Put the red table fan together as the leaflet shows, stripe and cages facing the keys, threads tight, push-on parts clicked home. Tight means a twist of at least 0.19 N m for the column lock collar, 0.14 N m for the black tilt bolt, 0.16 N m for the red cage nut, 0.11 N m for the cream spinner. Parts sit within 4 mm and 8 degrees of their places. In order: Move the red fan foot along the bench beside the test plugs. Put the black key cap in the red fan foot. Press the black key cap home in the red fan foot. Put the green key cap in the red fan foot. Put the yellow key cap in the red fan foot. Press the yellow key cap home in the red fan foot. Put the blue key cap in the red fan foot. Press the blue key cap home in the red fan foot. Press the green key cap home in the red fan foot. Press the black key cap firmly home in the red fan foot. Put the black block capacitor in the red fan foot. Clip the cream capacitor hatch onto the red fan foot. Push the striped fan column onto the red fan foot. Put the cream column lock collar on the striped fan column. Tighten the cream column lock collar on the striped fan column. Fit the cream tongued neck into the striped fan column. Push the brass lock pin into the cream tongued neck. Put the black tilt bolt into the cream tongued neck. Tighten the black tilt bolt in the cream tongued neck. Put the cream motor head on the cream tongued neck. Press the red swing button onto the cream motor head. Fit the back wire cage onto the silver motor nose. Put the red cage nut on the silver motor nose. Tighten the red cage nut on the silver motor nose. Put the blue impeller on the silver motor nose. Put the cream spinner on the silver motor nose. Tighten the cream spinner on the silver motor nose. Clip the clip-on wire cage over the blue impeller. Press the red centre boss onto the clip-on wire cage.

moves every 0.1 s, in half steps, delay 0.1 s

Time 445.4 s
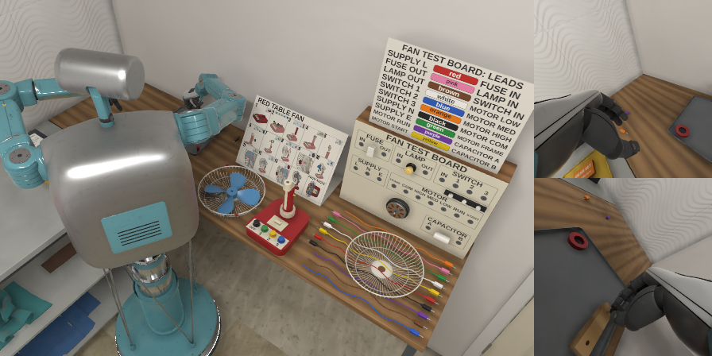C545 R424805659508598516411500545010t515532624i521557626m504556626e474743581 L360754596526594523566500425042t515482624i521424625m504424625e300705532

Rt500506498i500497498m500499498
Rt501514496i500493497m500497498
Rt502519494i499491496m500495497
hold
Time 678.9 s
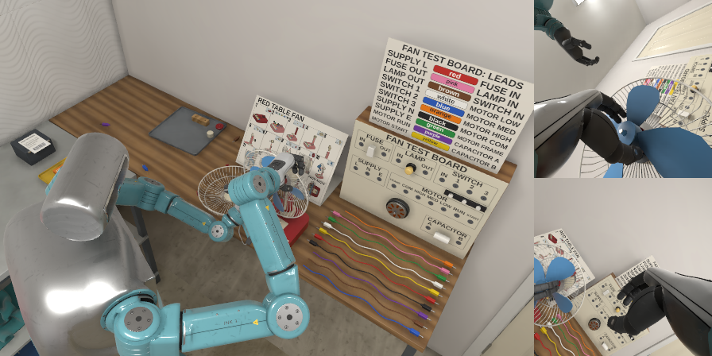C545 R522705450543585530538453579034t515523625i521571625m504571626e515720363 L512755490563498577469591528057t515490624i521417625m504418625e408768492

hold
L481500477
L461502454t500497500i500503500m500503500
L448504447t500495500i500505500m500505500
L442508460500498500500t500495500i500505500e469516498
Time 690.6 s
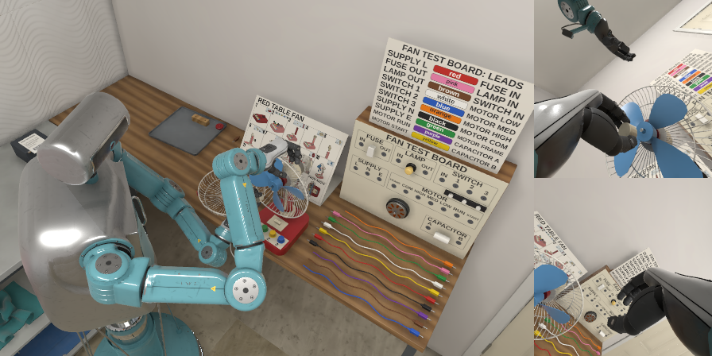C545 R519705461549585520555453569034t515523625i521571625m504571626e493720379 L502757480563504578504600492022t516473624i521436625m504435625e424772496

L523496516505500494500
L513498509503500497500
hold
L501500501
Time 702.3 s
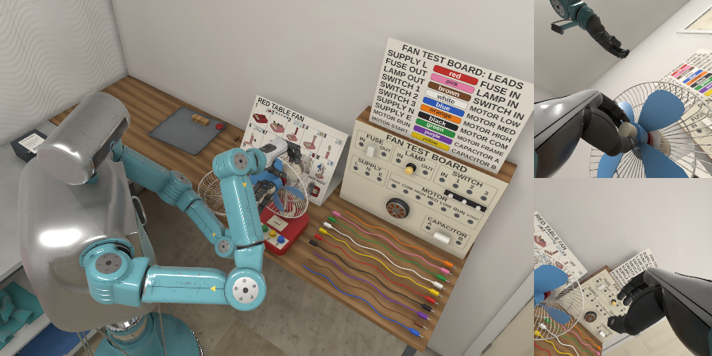C545 R519705461549585520555453569034t515523625i521571625m504571626e493720378 L508756487563499578506600496023t516473624i521435625m504435625e429768499

L501502499530500538500
L500502500545500555500e488496573
L500502500555500567500
L501504499560500574500t500492498
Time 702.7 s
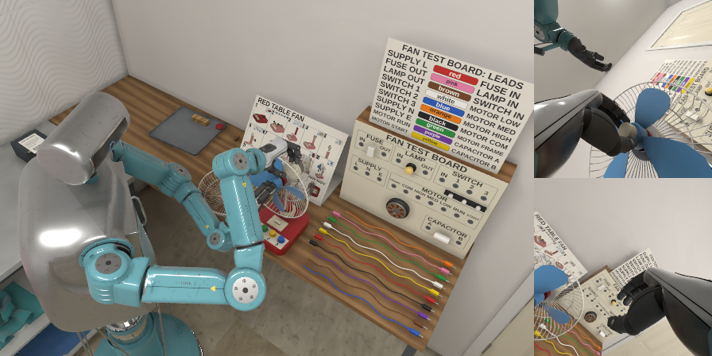C545 R519705461549585520555453569034t515523625i521571625m504571626e493720378 L508756487563499578469592525023t516473624i521435625m504435625e426767513

L500504500561498575500t500491498i500505499m500504499e492474571
L500502500561498575500t501490498
L501502501561500575500e508462548
L500502500560500574500
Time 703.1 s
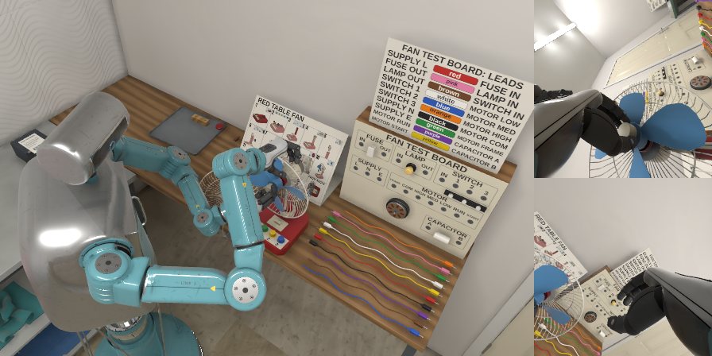C545 R519705461549585520555453569034t515523625i521571625m504571626e493720378 L508756487562499578429542557023t516473624i521436625m504435625e426761526

L500502500561498575500e526450522
L501502501560498577500
L500502500560498577500
L500502500560498577500e546442480
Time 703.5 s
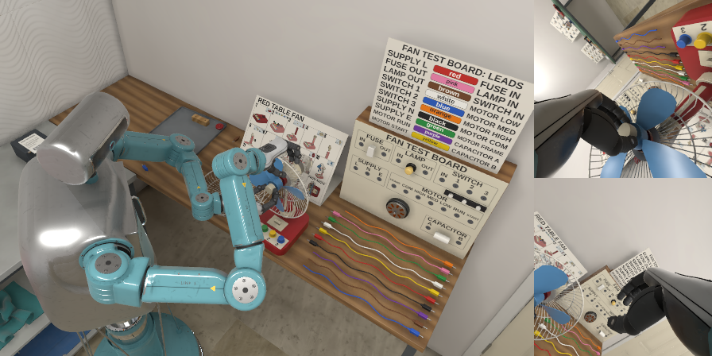C545 R519705461549585520555453569034t515523625i521571625m504571626e493720378 L508756487563499578425472560023t516474624i521436625m504436625e432750529

L501502501560498577500
L501502501560498577500
L500502500560496577500
L500502500560496577500
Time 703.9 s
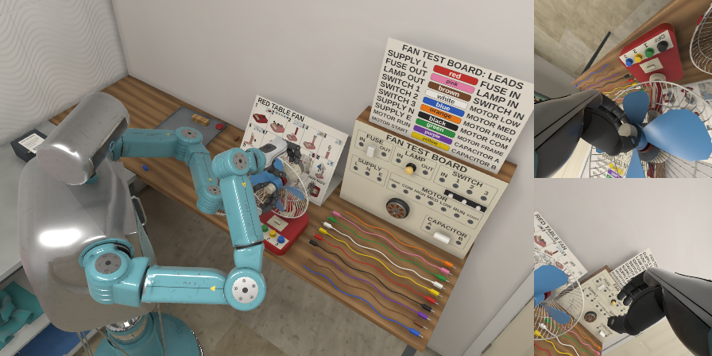C545 R519705461549585520555453569034t515523625i521571625m504571626e493720379 L508756487563499578458416533023t517474625i521437625m504436625e442738520

L500502500558498573500t498489497
L500500500551498563500i499503499e530444441
L500500500539496549500
L501500501522496529500
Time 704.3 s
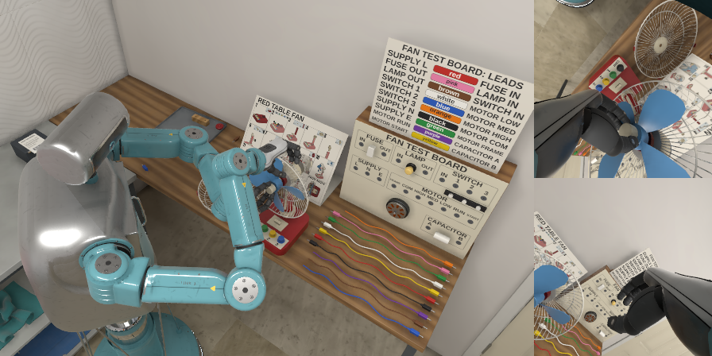C545 R519705461549585520555453569034t515523625i521571625m504571626e493720379 L507756487563499577501400497023t517475624i521437625m504437625e448728509

hold
hold
Lt498492498i500503499m501501499
Lt499497500i500501500m500501500
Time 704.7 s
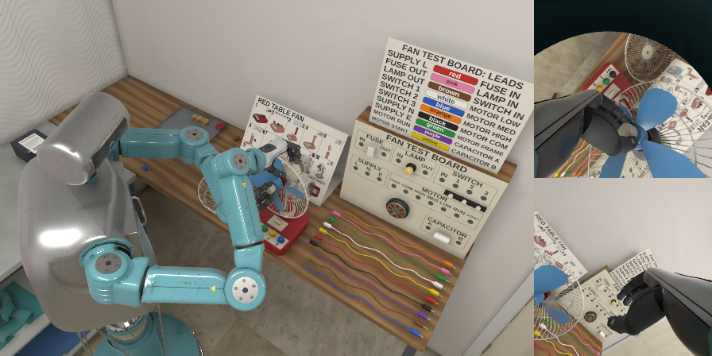C545 R519705461549585520555453569034t515523625i521571625m504571626e493720379 L507756488563499578506400494023t517474624i521437625m504436625e448727507

Lt500501500i500499500m500499500
Lt500501500i500498500
Lt500501500i500498500m500498500
Lt500502500i500497500m500497500
Lt499505500i500494500m500492500
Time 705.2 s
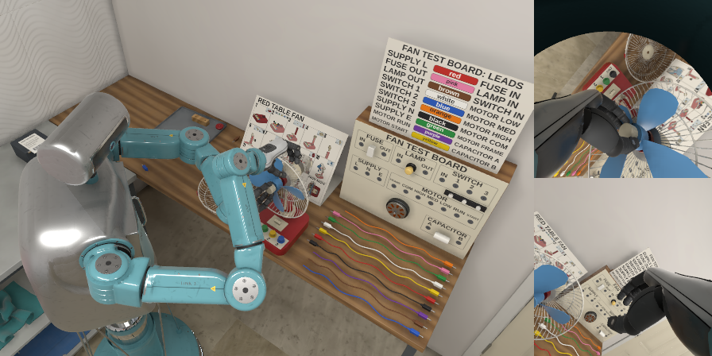C545 R519705461549585520555453569034t515523625i521571625m504571626e493720379 L508756487563499578506400494027t517477625i521434625m504435625e448727507

Lt498505499i500494500
Lt498502499i500495500m500495500
Lt499499500
L500500500497500497500
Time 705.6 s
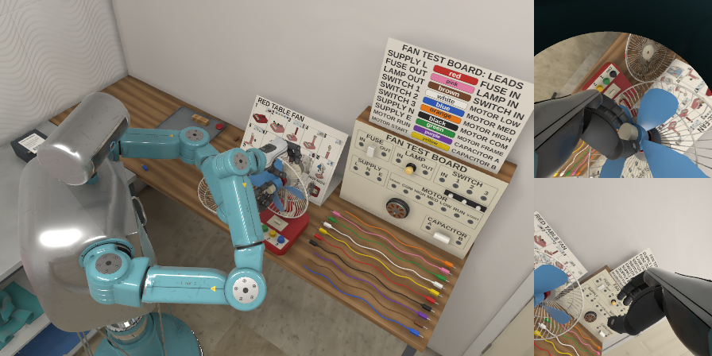C545 R519705461549585520555453569034t515523625i521571625m504571626e493720379 L508756488563499578506400494038t516481624i521428625m504427625e448727507

L500502500485500481500
L500502500470500462500
L500500500455500445500
L501500499445502433500
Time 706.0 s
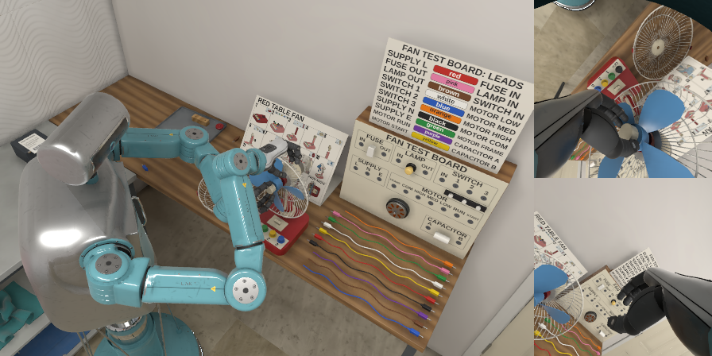C545 R519705461549585520555453569034t515523625i521571625m504571626e493720379 L508757487562499578486401509038t516480624i521427625m504427625e446731514

L503500500440502426500
L503502500440502423500
L501502499442500425500e460548547
L500500497440500426500
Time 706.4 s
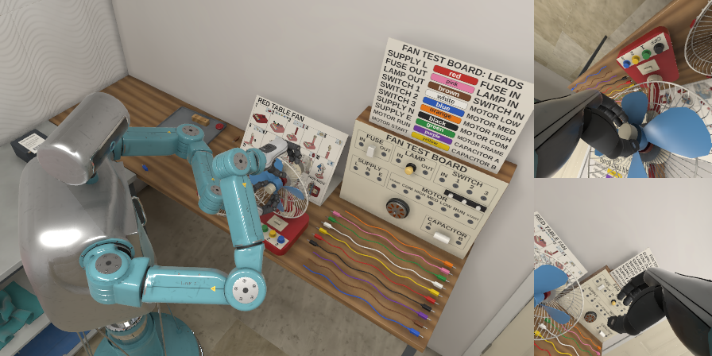C545 R519705461549585520555453569034t515523625i521571625m504571626e493720378 L508757487562499578440436547038t516480624i521427625m504427625e438741526

L501500499440502426500
L501500499442502425500e460560514
L501500499442502425500
L501500499442502425500e472554486
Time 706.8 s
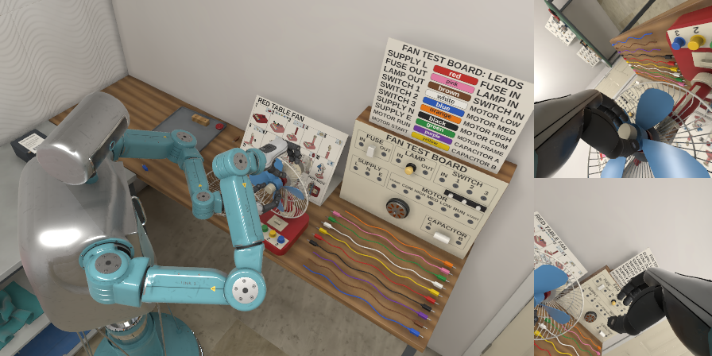C545 R519705461549585520555453569034t515523625i521571625m504571626e493720378 L508756487562500578422502562038t516480624i521427625m504427625e429753529

L500500500442500425500
L501500499440500423500e490544458
L501500499440500423500
L501500499442500425500
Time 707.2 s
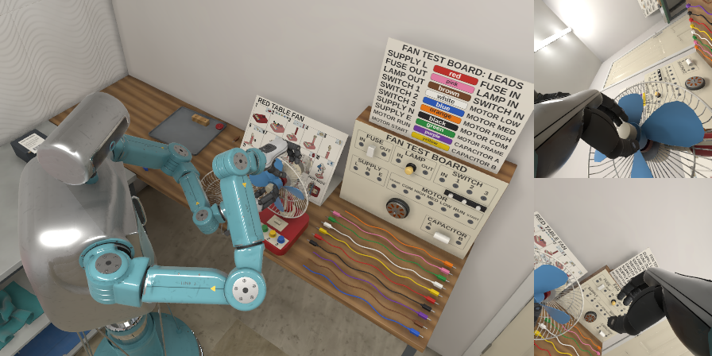C545 R519705461549585520555453569034t515523625i521571625m504571626e493720379 L508756487563500578442568546038t516480624i521427625m504427625e427763521

L500498500442500425500e511524423
L500498500442500425500
L499498499449502437500
L499500499463502452500t499497500i500501501m500503500
